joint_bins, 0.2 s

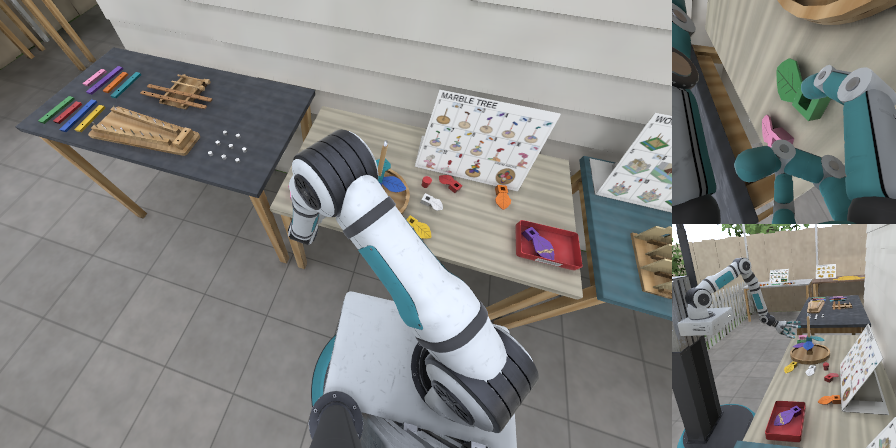R joints -53 60 105 -122 46 20, 543 395 805, 82 8 -57, -52 53 -67, 93, tips 0 -107 139, 35 -12 147, -12 -17 93, -22 29 147, -97 -32 140. Torso joints 721. Camera 5 205 1649, 47 11 -88, 23 -97 0

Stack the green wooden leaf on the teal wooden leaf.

129 137 118 127 127 129 151 128 128 128 128 128 128 128 128 128 128 128 128 128 128 128 128
